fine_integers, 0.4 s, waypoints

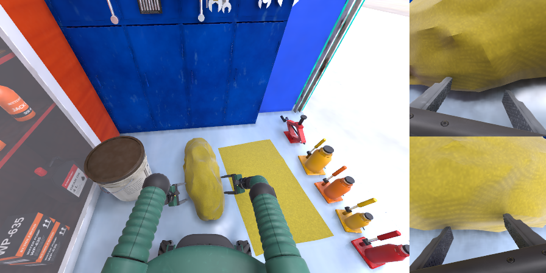R 609 -134 78, 29 63 -72, 85 17 50, 91. L 559 132 78, 51 -48 -71, -85 -17 -50, 91. Base. Head 0 47. Camera 113 0 1097, 68 0 -73, 0 -100 0
60868,-13383,7814,-15915,-22983,-11208,9101,55908,13243,7806,-20746,20209,-11900,9131,0,0,0,14,8215

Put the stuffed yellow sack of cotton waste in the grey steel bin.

60216,-9995,7482,-16012,-22911,-11211,8791,56462,10040,7484,-20816,20179,-11746,8855,-2,7,3,15,8218
